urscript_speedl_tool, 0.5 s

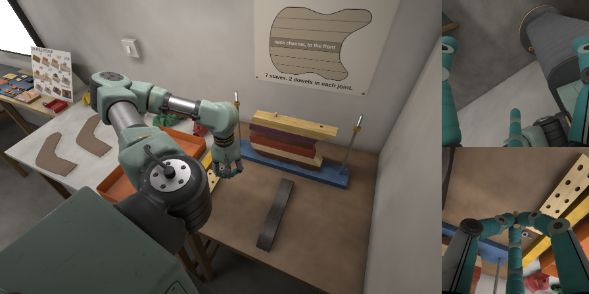R -44 637 519, 0 100 0, -89 0 46, 4, tips 0 -9 145, 10 6 145, -9 5 146. L -573 255 76, 0 100 0, 60 0 80, 142, tips 0 82 147, 71 -41 147, -71 -41 147. Base. Camera 787, -8 70 71, 99 11 0

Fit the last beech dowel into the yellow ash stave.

speedl(in_tool([-0.144, -0.157, -0.083, 0.00, 0.00, 0.00]), a=5) # right
rq_move(255) # right
set_thumb([0.000, 0.000, 0.000]) # right
set_index([0.000, 0.000, 0.000]) # right
set_middle([0.000, 0.000, 0.000]) # right
speedl(in_tool([0.000, 0.002, 0.000, 0.00, 0.00, 0.00]), a=5) # left
rq_move(0) # left
set_thumb([0.000, 0.000, 0.000]) # left
set_index([0.000, 0.000, 0.000]) # left
set_middle([0.000, 0.000, 0.000]) # left
set_base([0.000, 0.000, 0.000])
